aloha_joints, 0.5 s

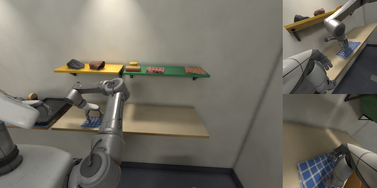R joints 107 25 -94 75 -98 100 -53, 635 -1 30, 2 -2 -100, 52 -86 3, 58, tips 12 14 134, 25 88 135, 7 88 136, -12 89 132. L joints 116 102 -114 124 -73 30 -165, 495 246 122, 6 -26 -96, -89 43 -18, 41, tips 14 -22 134, 25 -80 135, 7 -80 135, -11 -80 131. Torso joints 525. Base. Camera -194 -364 622, 91 4 -42, 5 -100 2
[2.016, 1.776, -1.988, 2.171, -1.274, 0.532, -2.887, 0.40, 0.014, -0.022, 0.134, 0.025, -0.080, 0.135, 0.007, -0.080, 0.135, -0.011, -0.080, 0.131, 1.862, 0.429, -1.636, 1.313, -1.712, 1.748, -0.925, 0.56, 0.012, 0.014, 0.134, 0.025, 0.088, 0.135, 0.007, 0.088, 0.136, -0.012, 0.089, 0.132, 0.525, 0.000, 0.000, 0.000]

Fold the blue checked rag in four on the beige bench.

[2.014, 1.774, -1.989, 2.169, -1.272, 0.531, -2.890, 0.40, 0.014, -0.022, 0.134, 0.025, -0.080, 0.135, 0.007, -0.080, 0.135, -0.011, -0.080, 0.131, 1.840, 0.409, -1.646, 1.295, -1.720, 1.740, -0.911, 0.56, 0.013, 0.013, 0.134, 0.025, 0.088, 0.135, 0.007, 0.088, 0.136, -0.012, 0.089, 0.132, 0.525, 0.000, 0.000, 0.000]
